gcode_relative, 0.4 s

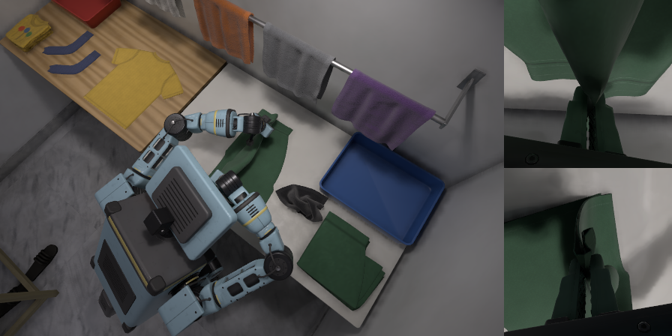R 424 59 160, -3 39 -92, -27 88 39, 7. L 759 184 88, 52 16 -84, -14 98 10, 5. Base. Camera 356 -324 1267, 17 31 -94, 80 -60 -5

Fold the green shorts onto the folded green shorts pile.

T1 G91 G1 X9.4 Y-30.6 Z-18.2 A7.9 B2.8 C1.0 S6.9
T2 G91 G1 X2.3 Y-7.3 Z-8.3 A3.8 B0.9 C1.9 S6.1
